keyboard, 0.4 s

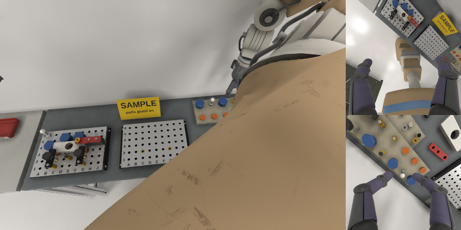R 247 532 425, 0 100 -1, -64 -1 -77, 40, tips 0 -31 146, 0 26 146. L -345 196 129, 0 100 0, 66 0 75, 126, tips 0 75 146, 0 -74 147. Base. Head -49 60. Camera 723, 0 87 50, 100 0 0

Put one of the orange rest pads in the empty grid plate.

R> a13 f41 s9 q1 z2
